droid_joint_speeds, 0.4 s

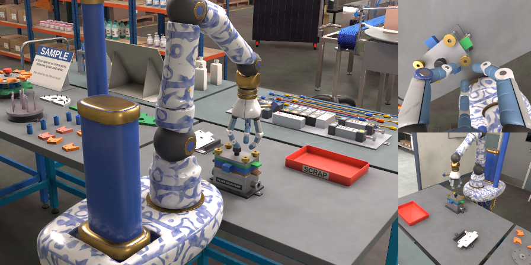R joints 0 1 -4 129 0 50 151, 371 -17 181, 0 0 -100, -90 -43 0, 34, tips 0 -25 147, 22 12 146, -22 12 146. Torso joints 579. Base. Camera -877 -813 784, 73 57 -36, 62 -79 1

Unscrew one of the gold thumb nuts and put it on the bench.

[-0.02, 0.02, 0.00, 0.01, -0.02, -0.04, 0.55, 0.76, 0.000, 0.000, 0.000, 0.000, 0.000, 0.000, 0.000, 0.000, 0.000, 0.000, 0.000, 0.000, 0.000]
